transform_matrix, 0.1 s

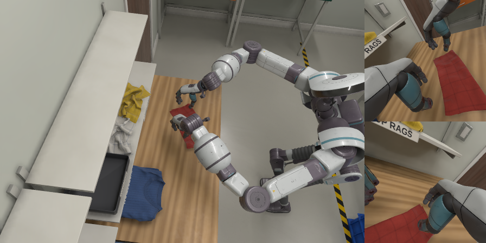R 859 -129 915, 6 11 -99, 92 -38 2, 50, tips 21 22 153, 30 93 154, 6 93 155. L 861 72 909, -5 0 -100, -66 75 3, 50, tips 21 -23 153, 30 -93 155, 5 -93 155. Base. Camera 852 932 2194, 1 -59 -81, -99 -10 7
right matrix: 0.376 0.924 0.064 0.859 0.917 -0.381 0.114 -0.129 0.129 0.015 -0.991 0.915; gripper: 0.050; thumb: 0.021 0.022 0.153; index: 0.030 0.093 0.154; middle: 0.006 0.093 0.155
left matrix: -0.749 -0.660 -0.054 0.861 -0.661 0.751 -0.002 0.072 0.041 0.034 -0.999 0.909; gripper: 0.050; thumb: 0.021 -0.023 0.153; index: 0.030 -0.093 0.155; middle: 0.005 -0.093 0.155
base: 0.000 0.000 0.000

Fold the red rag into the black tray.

right matrix: 0.484 0.872 0.078 0.833 0.866 -0.490 0.096 -0.115 0.122 0.021 -0.992 0.918; gripper: 0.052; index: 0.030 0.095 0.154; middle: 0.006 0.095 0.155
left matrix: -0.821 -0.567 -0.066 0.865 -0.567 0.823 -0.016 0.057 0.064 0.024 -0.998 0.915; gripper: 0.052; thumb: 0.021 -0.022 0.153; index: 0.030 -0.094 0.155; middle: 0.005 -0.094 0.155
